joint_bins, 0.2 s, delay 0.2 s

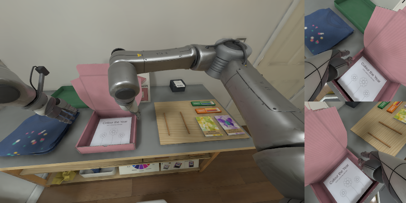R joints 100 32 -71 110 -101 83 1, 480 126 211, 20 72 -66, 40 -68 -62, 38, tips 30 104 101, 28 152 109, 5 164 111, -19 156 106. L joints 123 100 -122 127 -83 53 -55, 481 273 213, 20 -72 -67, -39 -68 62, 38, tips 30 -104 101, 28 -152 109, 5 -165 111, -19 -155 107. Torso joints 648. Base. Head -5 39. Camera 139 -4 538, 77 -6 -63, -8 -100 0

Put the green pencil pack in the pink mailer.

135 129 122 126 136 143 112 91 128 128 128 128 125 131 128 128 128 128 128 128 132 123 132 129 115 149 123 91 128 128 128 127 131 131 128 128 128 128 128 128 128 128 128 128 128 128
